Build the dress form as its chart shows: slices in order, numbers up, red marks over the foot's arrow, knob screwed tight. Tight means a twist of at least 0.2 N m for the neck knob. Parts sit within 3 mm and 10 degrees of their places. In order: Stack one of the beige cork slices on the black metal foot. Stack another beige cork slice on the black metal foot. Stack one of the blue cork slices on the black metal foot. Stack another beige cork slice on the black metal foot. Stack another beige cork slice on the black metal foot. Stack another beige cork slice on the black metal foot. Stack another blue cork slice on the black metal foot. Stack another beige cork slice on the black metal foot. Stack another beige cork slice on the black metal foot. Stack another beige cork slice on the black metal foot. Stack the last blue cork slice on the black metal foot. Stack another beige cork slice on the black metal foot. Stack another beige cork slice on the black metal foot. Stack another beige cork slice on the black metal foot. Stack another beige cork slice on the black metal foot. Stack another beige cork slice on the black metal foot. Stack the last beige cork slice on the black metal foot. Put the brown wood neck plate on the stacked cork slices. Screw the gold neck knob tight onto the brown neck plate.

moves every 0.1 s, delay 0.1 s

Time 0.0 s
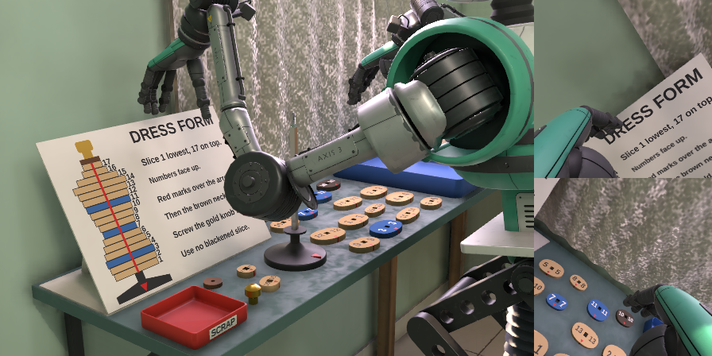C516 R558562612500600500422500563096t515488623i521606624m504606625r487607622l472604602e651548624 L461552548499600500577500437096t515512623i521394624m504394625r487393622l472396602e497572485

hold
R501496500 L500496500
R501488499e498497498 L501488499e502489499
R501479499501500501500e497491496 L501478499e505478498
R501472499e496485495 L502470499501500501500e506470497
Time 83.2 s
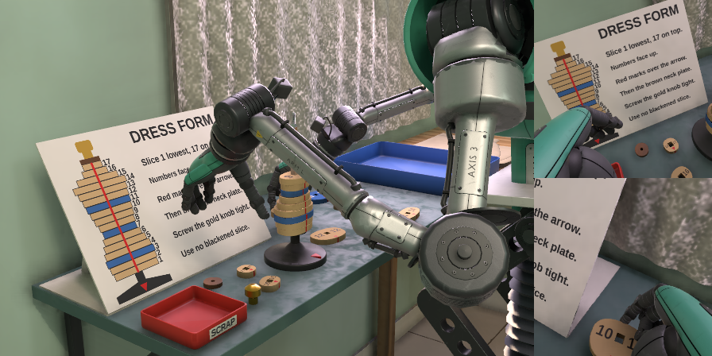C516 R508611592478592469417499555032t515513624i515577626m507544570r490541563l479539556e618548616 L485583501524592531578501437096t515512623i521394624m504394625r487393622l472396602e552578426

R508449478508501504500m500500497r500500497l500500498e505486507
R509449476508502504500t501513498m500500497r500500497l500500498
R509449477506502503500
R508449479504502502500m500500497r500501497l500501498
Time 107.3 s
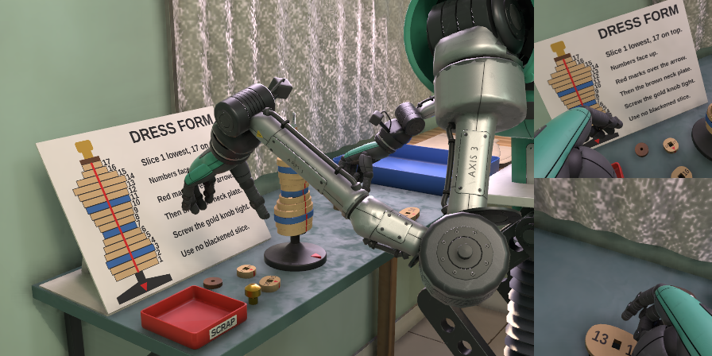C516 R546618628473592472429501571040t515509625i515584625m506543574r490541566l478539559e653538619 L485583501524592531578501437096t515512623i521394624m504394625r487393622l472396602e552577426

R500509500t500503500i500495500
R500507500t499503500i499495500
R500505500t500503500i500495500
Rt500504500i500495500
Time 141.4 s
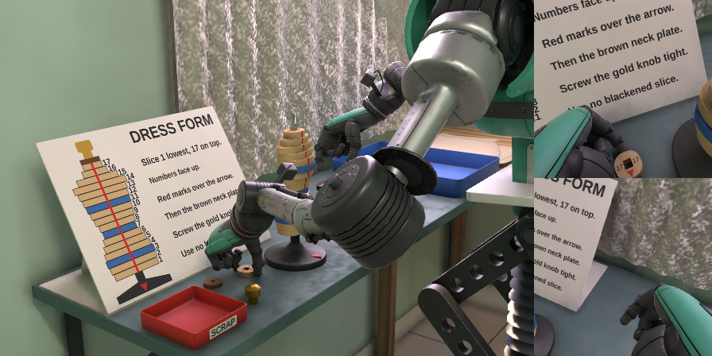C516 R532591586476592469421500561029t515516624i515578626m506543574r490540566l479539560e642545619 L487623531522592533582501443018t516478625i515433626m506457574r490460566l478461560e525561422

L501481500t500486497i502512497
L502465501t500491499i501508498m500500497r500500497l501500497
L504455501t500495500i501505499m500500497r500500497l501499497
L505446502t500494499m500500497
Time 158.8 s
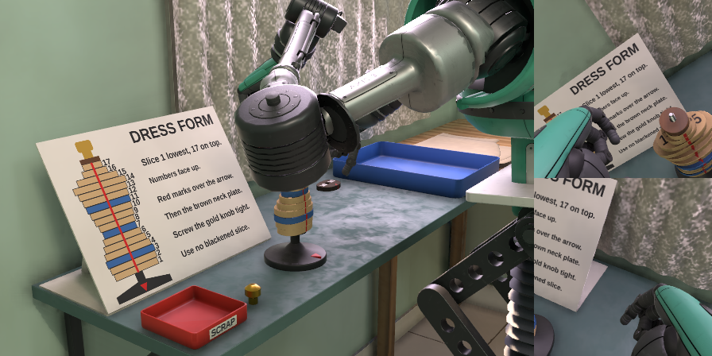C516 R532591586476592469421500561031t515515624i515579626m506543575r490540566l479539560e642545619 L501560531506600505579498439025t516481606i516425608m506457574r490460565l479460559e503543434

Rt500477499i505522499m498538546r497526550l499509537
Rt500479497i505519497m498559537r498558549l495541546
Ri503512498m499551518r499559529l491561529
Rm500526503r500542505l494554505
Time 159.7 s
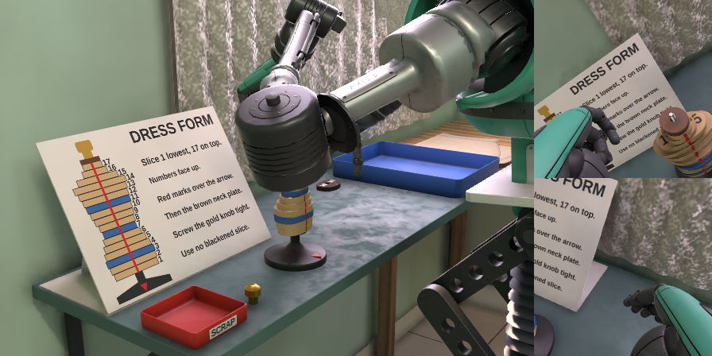C516 R532591586476592469421500561096t515488623i521606624m504606625r488606622l473602603e642545619 L501560531506600505579498439025t516481606i516425608m506457574r490460566l479461560e503543434

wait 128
Li500500501
Lt501503506i500495508m499499508
Lt502512515i501484516m498491530
Lt500523516i503475514m499463546
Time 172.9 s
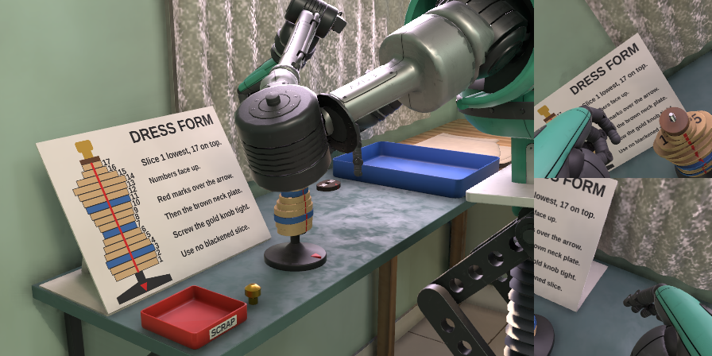C516 R532591586476592469421500561096t515488623i521606624m504606625r488606622l472603603e642545619 L501560531506600505579498439029t516483610i516421614m506457579r490460566l479461560e503543434

Lt497526510i507478507m500441540
Lt501519503i506490502m502455521
Lt499509499i504496500m502474503
Lt500503499i502498499m501488499
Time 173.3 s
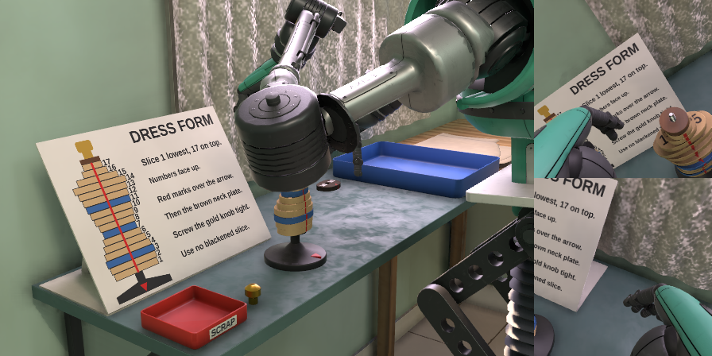C516 R532591586476592469421500561096t515488623i521606624m504606625r488606622l472603603e642545619 L501560531506600505579498439096t516511624i522396625m506403626r490460566l479461560e503543434

hold
hold
R499496496497500502500t500510502i500492501m500494500r500495500l500496502 L496504495500495500500t499490501i500504500m500509500
R498491492494500504500m500489500r500489500 L492509490499490500500t499484501i500509500m500513500
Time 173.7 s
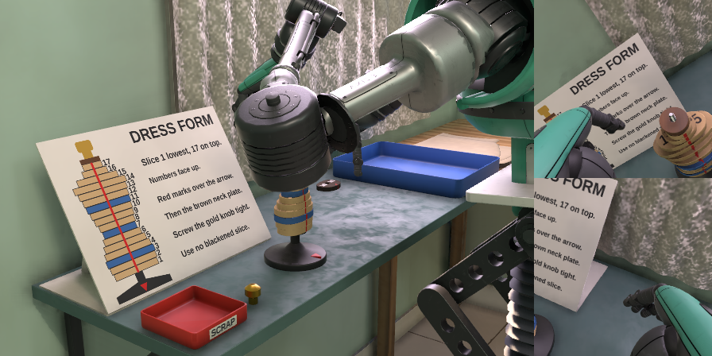C516 R532591586476592469421500561096t515488623i521605624m504606625r488606622l472603603e642545619 L501560531506600505579498439096t516512623i523398626m506394625r490460566l479461560e503543434

R498488489491500507500t500509501i500493500m500495500r500495500l500495502 L489514486499483501500t500484501i500508499m500513500e503496490
R498488488489500509500i500497500m500495500r500496500l500498501 L489517484499479501500t500487500m500512500
R498489487487500510500t500504500i500497500m500499500r500498500 L489518484499476501500t500487500i500506499m500512500
R497489486485500511500t500499500i500499500m500497500 L491518484498475501500t500486500i500511500m500512500
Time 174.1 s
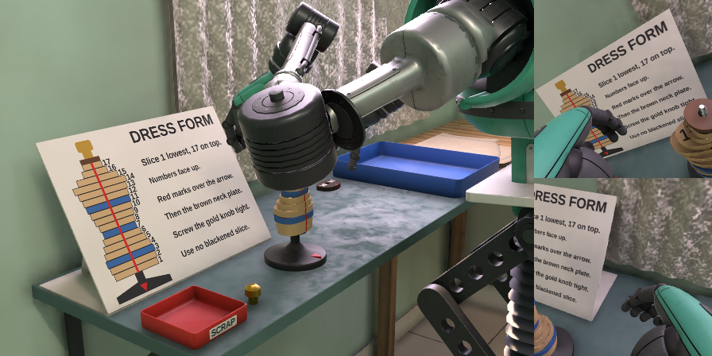C516 R531586581467584458421500561083t515499624i521596625m504597625r488598622l473595607e645544618 L496566525504600505592498460068t515493624i523408625m506411625r490460566l479461560e504541431

R496490486484500511500t500499500e510500498 L492518485498475501500t500488500i500513500m500512500
R495491486484500512500 L493518486498475501500t500497500i500512500m500511500
R495492486485501512500 L494518487498475501500t500498500i500506500m500505500
R495493485485501512500 L496519487498475501500t500498500i500505500m500503500
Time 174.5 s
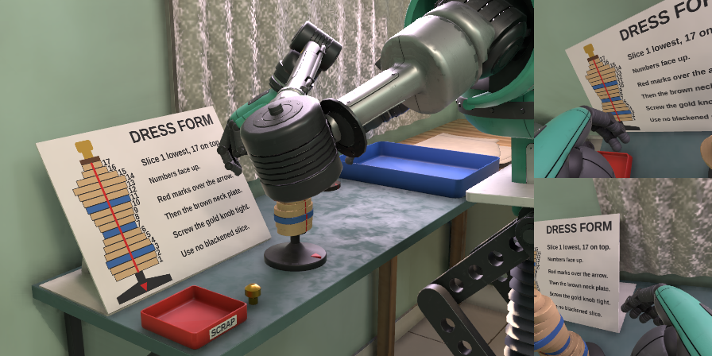C516 R528581575455567442421500561082t515498624i521595625m504595625r488596622l473596607e649545617 L493573520502600505600499494042t515481624i523423625m506426625r490460566l479461560e505545433

R493494485484500512500 L497520487498475500500i500504500e495499509
R492495485484500512500 L497521487498475500500i500502500m500503500r500500499e486478507
R492497484485500512500 L496523486498475500500i500501500m500501500r500501500e483468507
R491497483485500512500 L497526484498476500500t500497500i500501500m500501500r500500499e487474506
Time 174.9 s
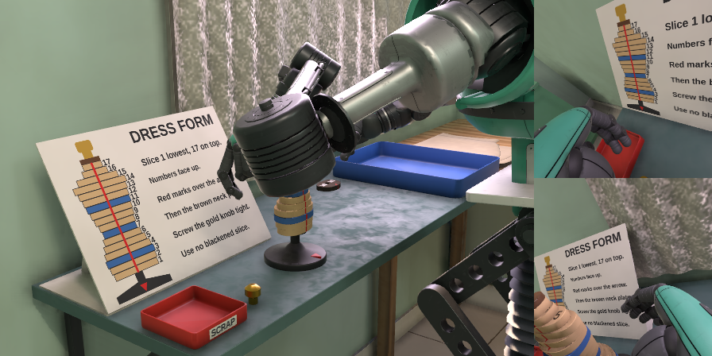C516 R525578568445546430421500561082t515498624i521595625m504595625r488596622l473596607e651551614 L491582514500600502596500528036t515479624i523427625m506428625r490460566l479461560e503545436

R489499481484500512500 L498530483498482500500t500499500m500499500r500500501e495487501
R487500478485501511500 L500534482499489499500t500501500e503499495
R483501474489501508500 L501537483499495499500t500501500e506505490
R480502471494501505500 L502539485e507507490
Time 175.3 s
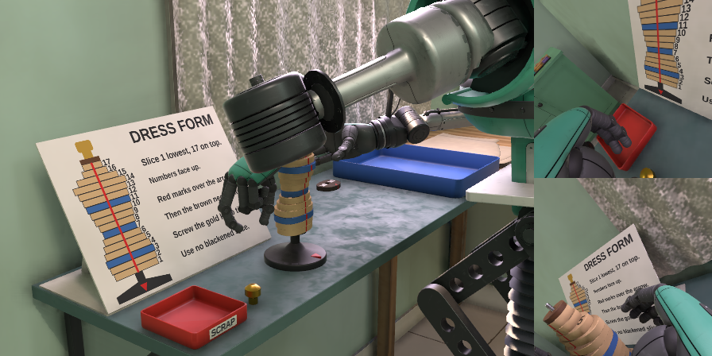C516 R520577560440522423421500561082t515498624i521595625m504595625r488596622l473596607e650563606 L491594508500600501587500549036t515478624i523428625m506428625r490460566l479461560e501539436

R480502472 L501538489e506507494
R483503476 L502535492
R487503482 L502529496
R490502487 L501521498
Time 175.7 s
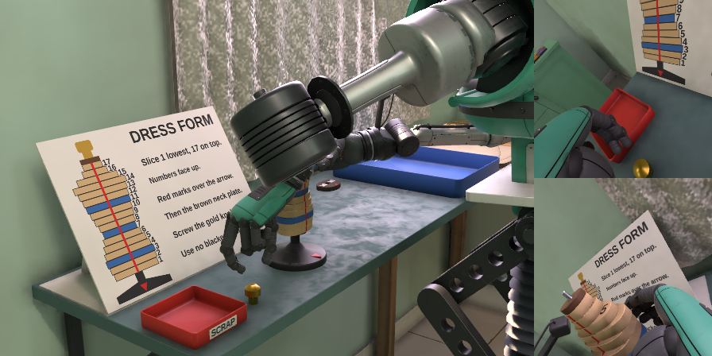C516 R512579549439517422421500562082t515498624i521595625m504595625r488596622l473596607e641575594 L491610503500600500587500550036t515479624i523428625m506428625r490460567l479461560e504542434

R495501493 L500511500
hold
R500500500
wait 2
Rt500505500i500494500m500495500r500496500l500496502 L500508500t500495500i501505500m500505500
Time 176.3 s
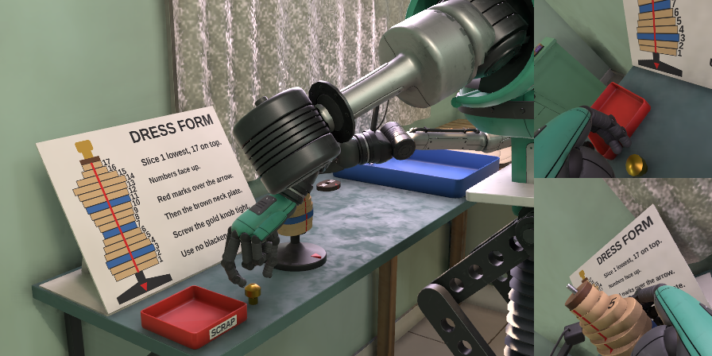C516 R511579547439517422421500562082t515498624i521595625m504595625r488596622l473596607e640577593 L491613503500600500587500549036t515479624i523428625m506428625r490460567l479461560e504543434

L500516500
Rt500505500i500494500m500495500r500496500l500496502 L500516500t500495500i500505500m500505500
Rt500505500i500494500m500495500r500496500l500497501 L500509500t500496500i500505500m500505500
Rt500505500i500494500m500495500r500495500l500495501 Lt500496500i500505500m500500501
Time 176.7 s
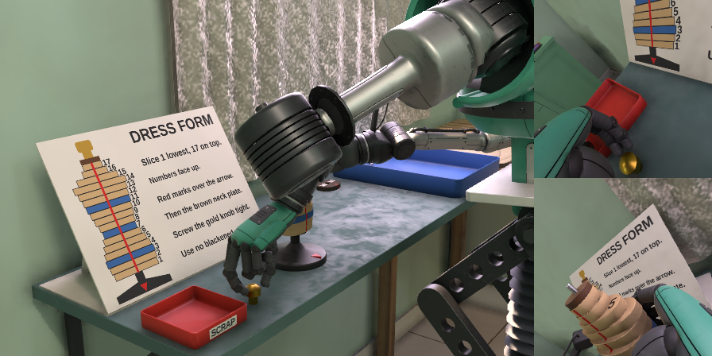C516 R511579547439517422421500562071t515503624i521589625m504590625r488592622l473591608e640577593 L491618503500600500587500550026t515473624i524433625m506433625r490460567l479461560e504546435

Rt500505500i500494500m500495500r500495500l500496500 L500502500t500496500i500505500m500499500
Rt500505500i500494500m500495500r500495500 L500500500t500499500i500501500m500501500
Rt500505500i500495500m500495500r500495500l499501499 Lt501492498i499504499m500506498r500500498l500499499
Rt500504500i500499500m500495500r500495500l499503498 Lt501485495i498507497m500509497r500500497l501500497
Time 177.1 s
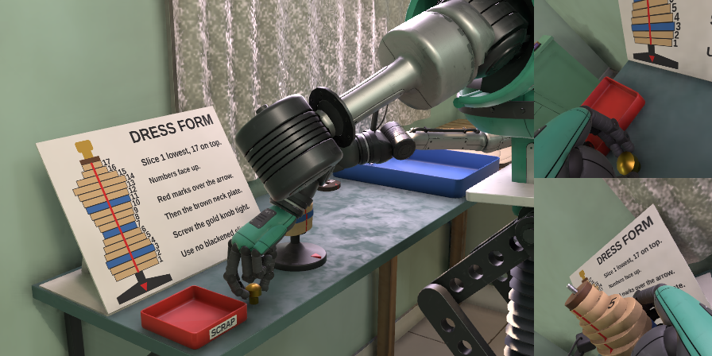C516 R511579547439517422421500562059t515509624i521582625m504584625r488586622l474583611e640577593 L491619503500600500587500549022t515472625i524436626m506433626r490460567l479461560e504546435

Rt500504500i500501500m500495500r500495500l499503498 L500498500t501486496
R501500500t500499500m500499500r500495500l499503498 L501490500t501486496i499508498r500500497l501499497
R501501500t500507500i500496500m500499500r500494500l499498498 L502481501r500500497l501499497
Rt501515498i500491499m500497499r500497500l499495498 L504469504500499500500r500500497
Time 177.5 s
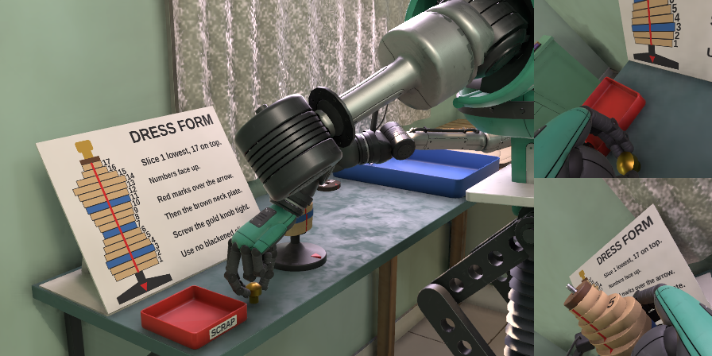C516 R511579547439517422421500562055t515511624i521582625m504581626r488580622l474582611e640577593 L491618503500600500587500549020t515470624i524437625m507435625r490460563l479461557e504545435

Rt501521497i500488499m500494499 L507461508t501485496m499508498r500500497l500500498e494491504
Rr500497499 L509459510500498500500t502483495i498508497m499509497r500500497l500500498e493493508
Rt500520497i499488499m500492499 L511463511500497500500t502481494i498509497m499510497l500500498e493496511
Rl500498500 L512467512500497500500t502480494i498510497m500510496r500499498l500499498e488488516
